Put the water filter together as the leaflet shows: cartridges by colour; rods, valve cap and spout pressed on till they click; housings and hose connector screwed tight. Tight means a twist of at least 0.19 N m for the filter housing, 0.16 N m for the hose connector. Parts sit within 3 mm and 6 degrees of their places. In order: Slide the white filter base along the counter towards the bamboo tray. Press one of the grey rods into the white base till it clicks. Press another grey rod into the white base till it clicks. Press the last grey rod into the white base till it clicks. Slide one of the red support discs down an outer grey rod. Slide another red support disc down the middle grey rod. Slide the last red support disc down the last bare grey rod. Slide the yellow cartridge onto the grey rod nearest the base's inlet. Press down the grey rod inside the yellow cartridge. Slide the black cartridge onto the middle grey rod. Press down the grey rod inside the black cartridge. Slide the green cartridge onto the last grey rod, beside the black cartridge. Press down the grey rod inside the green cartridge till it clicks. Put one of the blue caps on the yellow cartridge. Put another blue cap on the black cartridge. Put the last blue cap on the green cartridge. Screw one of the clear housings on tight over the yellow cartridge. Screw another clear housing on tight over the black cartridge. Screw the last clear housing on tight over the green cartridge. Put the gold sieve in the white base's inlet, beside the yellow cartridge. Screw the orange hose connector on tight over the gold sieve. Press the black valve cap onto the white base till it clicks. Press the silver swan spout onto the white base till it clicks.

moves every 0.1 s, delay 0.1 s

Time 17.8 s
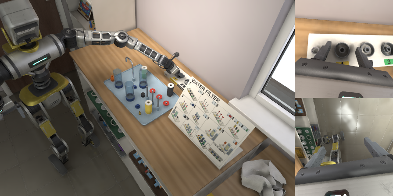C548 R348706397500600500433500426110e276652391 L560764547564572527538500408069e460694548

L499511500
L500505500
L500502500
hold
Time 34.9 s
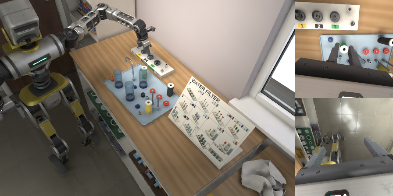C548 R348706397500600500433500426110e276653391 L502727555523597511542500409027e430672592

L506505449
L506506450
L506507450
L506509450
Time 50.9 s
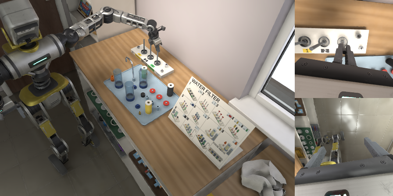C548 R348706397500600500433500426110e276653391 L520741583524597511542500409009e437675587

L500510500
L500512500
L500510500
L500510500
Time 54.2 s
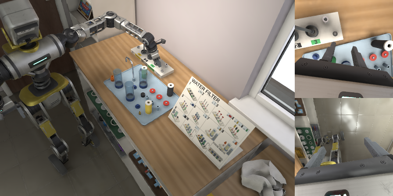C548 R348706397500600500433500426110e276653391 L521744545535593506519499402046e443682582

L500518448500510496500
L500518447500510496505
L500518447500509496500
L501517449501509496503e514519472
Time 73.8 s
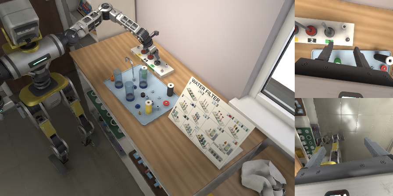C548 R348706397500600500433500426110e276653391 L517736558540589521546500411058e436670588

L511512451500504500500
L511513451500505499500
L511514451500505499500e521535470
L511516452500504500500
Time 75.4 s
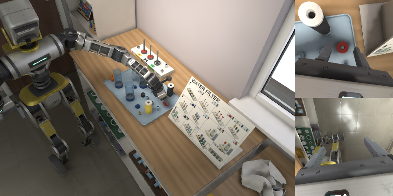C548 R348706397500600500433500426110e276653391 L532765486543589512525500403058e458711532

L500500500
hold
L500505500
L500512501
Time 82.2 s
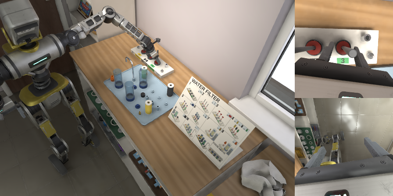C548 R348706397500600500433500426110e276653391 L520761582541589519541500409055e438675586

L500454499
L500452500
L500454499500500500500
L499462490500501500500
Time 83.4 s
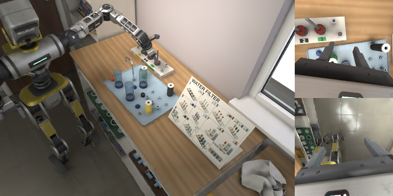C548 R348706397500600500433500426110e276653391 L515736548543589514531500405055e437671586

L492509447500504501500
L493509447500505500500
L493508447500505500503e519538472
L493508447499505500500
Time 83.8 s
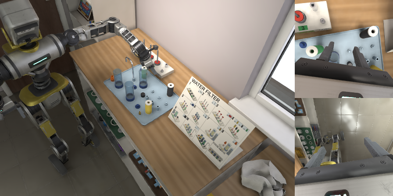C548 R348706397500600500433500426110e276653391 L512740524542590511525500403055e445688579

L493508447499505500500
L493509448500505501500
L493508447500505501500
L492509447500505500500
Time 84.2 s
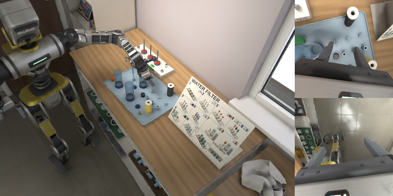C548 R348706397500600500433500426110e276653391 L509743501542590508517500402058e453702564

L492509448500505500500
L493508450500504500500
L494507454500504500500
L495505465499503500500
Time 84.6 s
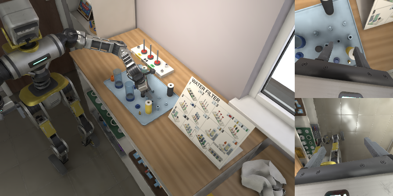C548 R348706397500600500433500426110e276652391 L505747479542590505511501401058e456710545

L497503477499502500500
L498502489
L499501496500501500500
hold
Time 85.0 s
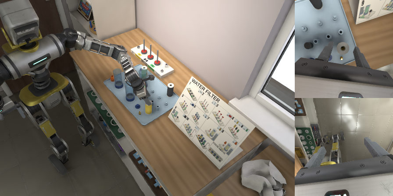C548 R348706397500600500433500426110e276652391 L504748471542591504508500400058e457712536

hold
L501513501
L501526501
L501529500
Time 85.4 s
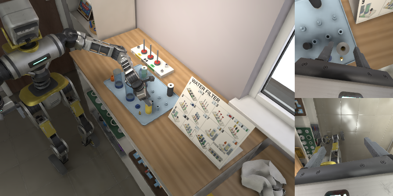C548 R348706397500600500433500426110e276653391 L504752471542591503508500400058e457712536

L501523500
L500515500
L500507500
hold
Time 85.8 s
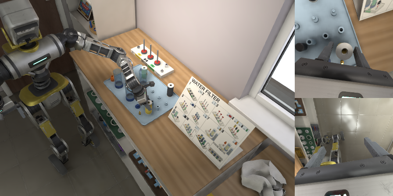C548 R348706397500600500433500426110e276653391 L504760471542591503508500400058e455716536

hold
L499500500500500500471
hold
hold
hold
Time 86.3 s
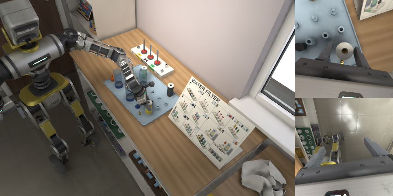C548 R348706397500600500433500426110e276653391 L504761471542591503508500400058e455716536

hold
hold
hold
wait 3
L500496500
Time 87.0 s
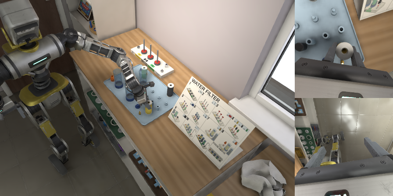C548 R348706397500600500433500426110e276653391 L504761471542591503508500400038e455716536

L500490500
L501476501
L502464504
L504465518500499500500
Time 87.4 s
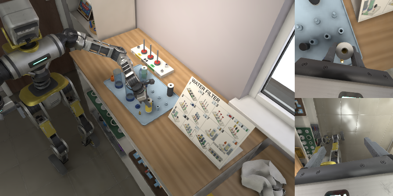C548 R348706397500600500433500426110e276653391 L504754471542590503508500400038e456714536

L506474533
L508483545500498500500
L509488550
L509490552500498501500
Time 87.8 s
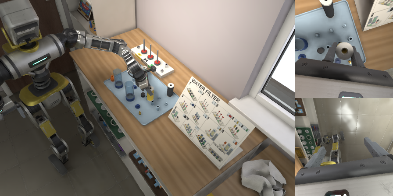C548 R348706397500600500433500426110e276653391 L507743486543590504510500400038e457708547

L509490553500498501500
L508490553500498500500
L506489552500498500500
L503489552500498500500
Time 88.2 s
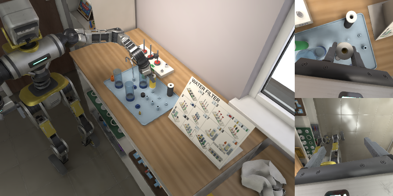C548 R348706397500600500433500426110e276653391 L511739509542591505513500401038e452700566

L501490552
L499490552500498500500
L497489552
L494489553501498500500
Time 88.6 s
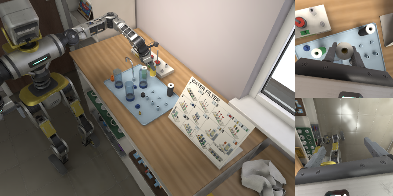C548 R348706397500600500433500426110e276653391 L511734532542591506515499401038e443682582

L492489553501498500500e469453516
L491489553500498501500e468462513
L491489553500498501500e469470511
L491489553500498500500
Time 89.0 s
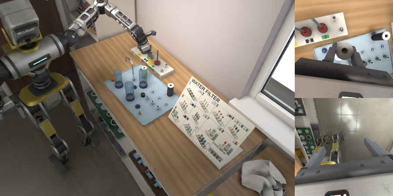C548 R348706397500600500433500426110e276653391 L508730555541591507518500402038e430661590

L490489552500498500500
L490490552500498500500
L490490552501498500500
L490489553501498500500
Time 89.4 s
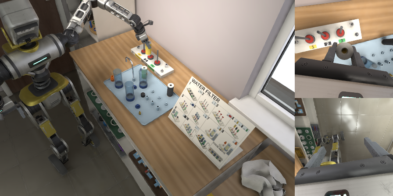C548 R348706397500600500433500426110e276652391 L504725578542591508521499402038e417652593

L490489553500498500500
L490489553500498500500
L490490552501498500500e484508508
L490491549501498501500
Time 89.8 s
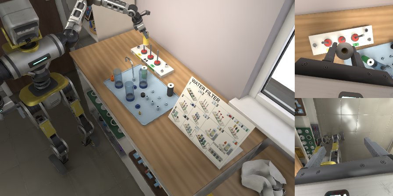C548 R348706397500600500433500426110e276653391 L499721601541591510523500403038e408651596

L491493544
L494500530500499500500
L498506514
L500506504
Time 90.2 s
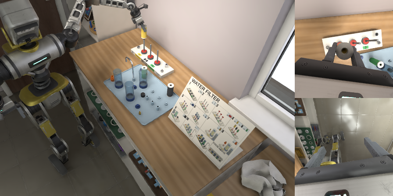C548 R348706397500600500433500426110e276653391 L496719617541591510525500403038e404655599

hold
hold
hold
L500504500
L499509500
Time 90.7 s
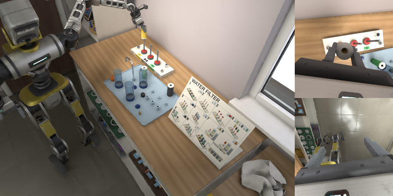C548 R348706397500600500433500426110e276653391 L496720617541591511525500403038e404656599

L500511499
L500511500
L500515500
L500519500
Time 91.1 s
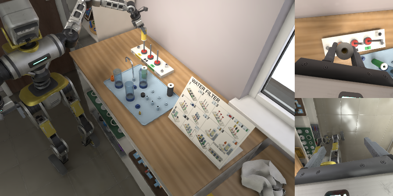C548 R348706397500600500433500426110e276653391 L496725617541591510525500403038e405657599

L500526500
L500532500
L500534500
L500533500
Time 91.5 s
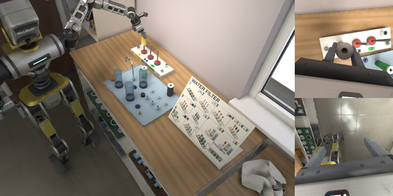C548 R348706397500600500433500426110e276653391 L496736617541591510525500403038e407660600

L500528500e507512501
L499522500
L499514500
L499508500
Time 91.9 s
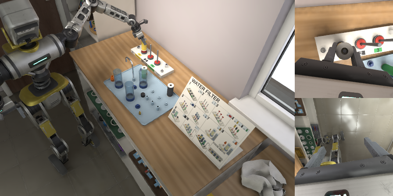C548 R348706397500600500433500426110e276653391 L496748617541591510525500403038e411665600

L500503500
hold
hold
hold
L500501500500500500516
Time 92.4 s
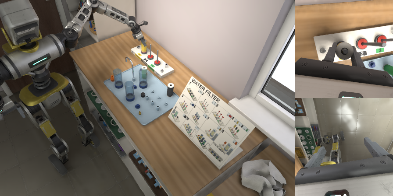C548 R348706397500600500433500426110e276653391 L496750617541591511525500403038e412665600

hold
hold
hold
L500497500499500502500
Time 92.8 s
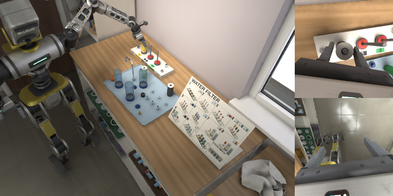C548 R348706397500600500433500426110e276653391 L496751617541591511525500403054e412665600

L499493500498500506500
L499489500498500510500
L499487500497500513500
L498485499496500514500
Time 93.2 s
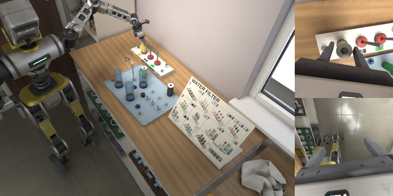C548 R348706397500600500433500426110e276653391 L496747617531595508525500403054e413665599

L498484499496500515500
L498484500497500514500
L499486499497500513500
L498489500497500511500
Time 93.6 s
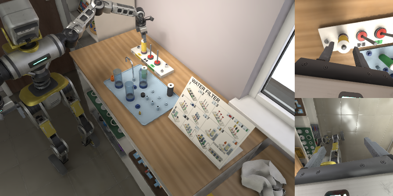C548 R348706397500600500433500426110e276653391 L495740617510599503525500403054e421667596

L499492500498500508500
L499495500499500504500
hold
hold
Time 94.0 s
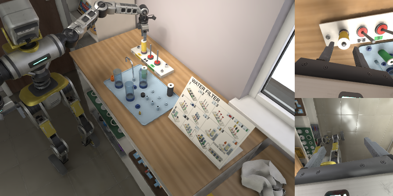C548 R348706397500600500433500426110e276653391 L494737616500600500525500403054e427669594

L500500500500500500460
L500500500500500500460
L500500500500500500460
L500500500500500500482
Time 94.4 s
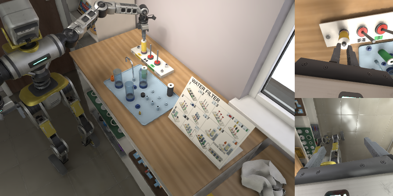C548 R348706397500600500433500426110e276653391 L494737616500600500525500403012e427669594

hold
hold
L500501500
L500506500
L500511500
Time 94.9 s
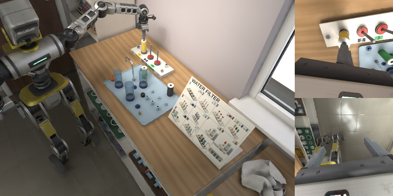C548 R348706397500600500433500426110e276653391 L494737617500600500525500403000e427669594

L500513500
L500513500
L501514500
hold
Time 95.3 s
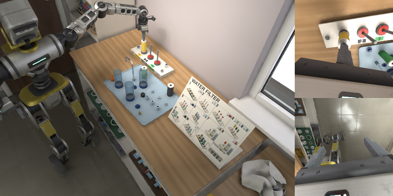C548 R347706397500600500433500426110e276652391 L494739617502600500526499403000e427670594

hold
hold
L501504499
L501494499
L501487500
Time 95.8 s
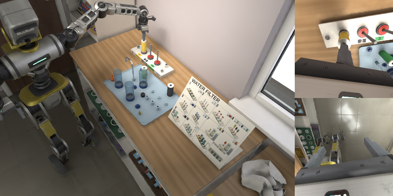C548 R348706397500600500433500426110e276653391 L494739616500600500525500403000e427670594

L499481499
L502478493501500499500
L507479484501499499510e496495501
L513490471501498497509
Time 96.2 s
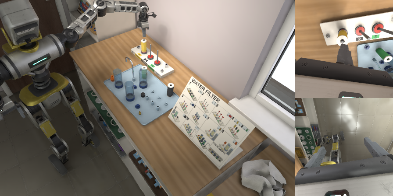C548 R348706397500600500433500426110e276653391 L495731614501600501525500403000e426667594

L518502459501498495504
L520509453502498495500
L520510452502498495505
L520510453501498495500
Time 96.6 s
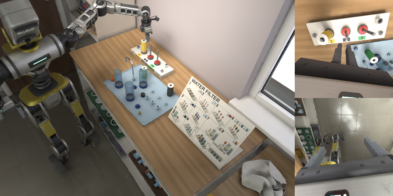C548 R348706397500600500433500426110e276652391 L503732597507600503528501404018e427667593

L520509453501498495506
L521509453501498495500
L521509453502498495505
L520509453502498495500
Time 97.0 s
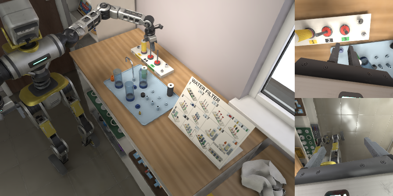C548 R348706397500600500433500426110e276652391 L512736576515599506531501405029e433670590

L520509453502498494506
L520509453501498494500
L520509453501498495505
L520509454502498495500
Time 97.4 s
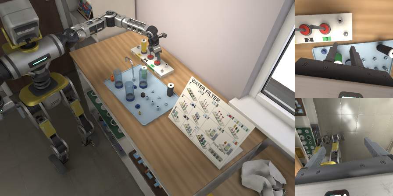C548 R348706397500600500433500426110e276653391 L520739556522597509534501406040e442680583

L520509453502498494506
L520508453502498494500e521521467
L520508453502498495505
L521508453502498495500
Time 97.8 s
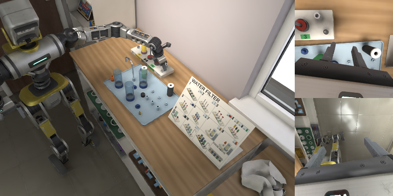C548 R348706397500600500433500426110e276653391 L529743535529595513538501407051e451692570

L520510454502498495505
L519509456502498494500
L517507460501498495500
L513505469501499496500
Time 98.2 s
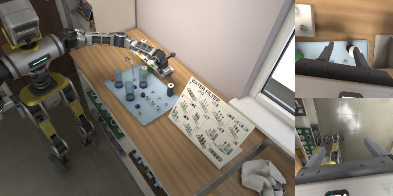C548 R348706397500600500433500426110e276653391 L537747515536592516541500409056e459698551

L508504480501499497500
L504502490
L502501497500500499503
hold
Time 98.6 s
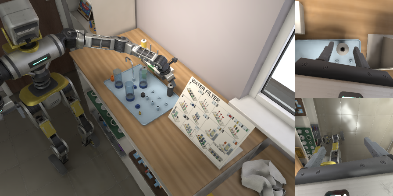C548 R348706397500600500433500426110e276653391 L540748508538591518542500409056e461699541

hold
hold
hold
L499513500
L498526500
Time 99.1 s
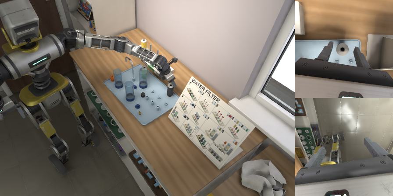C548 R348706397500600500433500426110e276653391 L540749508539590518542500409059e461700541

L499529500
L499524500
L499515499
L500507500
